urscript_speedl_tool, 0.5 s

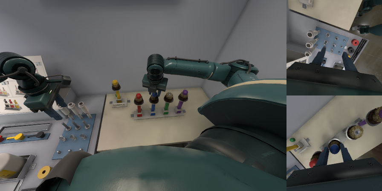R 62 412 400, 8 97 23, 95 0 -31, 37. L -339 359 248, 0 100 0, 20 0 -98, 54. Base. Head -31 47. Camera 619, 0 73 68, 100 0 0

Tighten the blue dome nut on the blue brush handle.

speedl(in_tool([-0.001, 0.001, 0.001, 0.01, -0.44, 0.02]), a=5) # right
rq_move(169) # right
speedl(in_tool([0.000, 0.000, 0.000, 0.00, 0.00, 0.00]), a=5) # left
rq_move(130) # left
set_base([0.000, 0.000, 0.000])
set_head([0.00, 0.00])
